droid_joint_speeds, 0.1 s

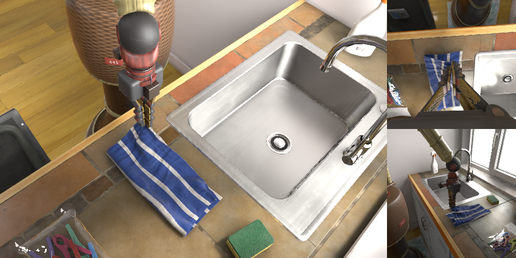R joints -17 10 37 96 0 37 -30, 527 150 278, 0 0 -100, -73 69 0, 1. Torso joints 351. Camera 1060 247 1006, -58 4 -81, -6 99 9

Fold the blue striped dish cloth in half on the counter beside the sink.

[-0.12, -0.02, 0.13, 0.13, 0.00, -0.24, 0.12, 1.00, 0.000]
